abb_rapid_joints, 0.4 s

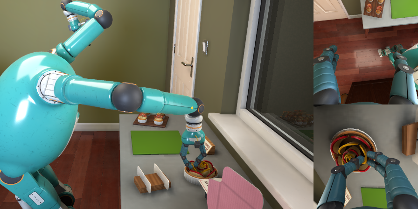R joints 94 85 -82 87 97 -71 -144, 542 -428 65, 6 -1 -100, -97 22 -6, 6, tips 0 -12 146, 12 10 147, -12 11 147. L joints 152 24 67 119 52 115 126, 244 429 415, 35 -14 -93, -38 -92 0, 126, tips 0 75 145, 12 -74 147, -12 -74 147. Torso joints 411. Base. Camera 15 -1357 634, 35 89 -30, 94 -35 5
T_ROB_R: MoveAbsJ [93.7,85.4,-81.6,87.1,96.6,-71.3,-144.2], vmax, fine, tool0;
T_ROB_R: g_MoveTo 5.8;
T_ROB_R: Set_thumb [0.0,-12.3,145.6];
T_ROB_R: Set_index [11.5,10.3,146.8];
T_ROB_R: Set_middle [-11.5,10.8,146.7];
T_ROB_L: MoveAbsJ [151.8,24.3,67.1,118.5,51.8,115.1,126.2], vmax, fine, tool0;
T_ROB_L: g_MoveTo 126.1;
T_ROB_L: Set_thumb [0.0,75.2,145.4];
T_ROB_L: Set_index [11.5,-74.1,146.5];
T_ROB_L: Set_middle [-11.5,-74.1,146.5];
Set_torso [410.8];
Set_base [0.0,0.0,0.0];

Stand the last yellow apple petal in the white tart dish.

T_ROB_R: MoveAbsJ [95.0,86.3,-80.6,87.4,97.1,-73.7,-144.4], vmax, fine, tool0;
T_ROB_R: g_MoveTo 6.5;
T_ROB_R: Set_thumb [0.0,-12.2,145.5];
T_ROB_R: Set_index [11.5,11.5,146.8];
T_ROB_R: Set_middle [-11.5,11.0,146.7];
Set_base [-0.1,-0.2,0.0];
